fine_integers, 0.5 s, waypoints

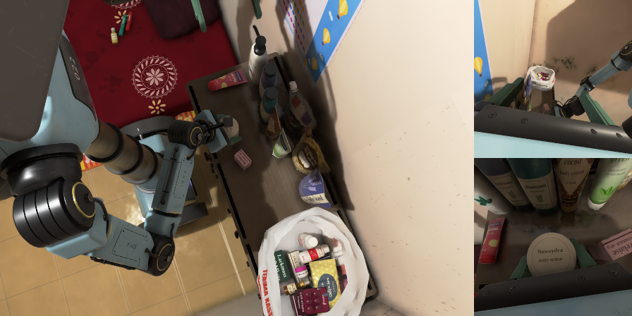R 371 -90 48, 60 8 -79, 13 -99 0, 63. L 425 46 403, -8 -98 -16, -100 7 4, 110. Camera 291 -363 1116, 6 17 -98, 94 -34 0
37103,-8950,4799,-29318,-1949,-9931,6350,42492,4627,40294,12907,-13363,10468,11000

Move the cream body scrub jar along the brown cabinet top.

37591,-14622,11947,-29148,-2525,-9861,5354,42476,4632,40298,12908,-13365,10470,11000
